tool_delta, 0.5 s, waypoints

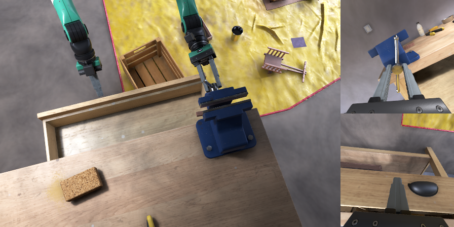R -291 957 407, 15 83 -55, 97 0 25, 0. L 121 804 361, 25 0 -97, -88 41 -23, 29. Base. Camera 1010, -2 95 32, 100 2 0

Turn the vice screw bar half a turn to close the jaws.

R461500528 L499500488500499502535 B500500500
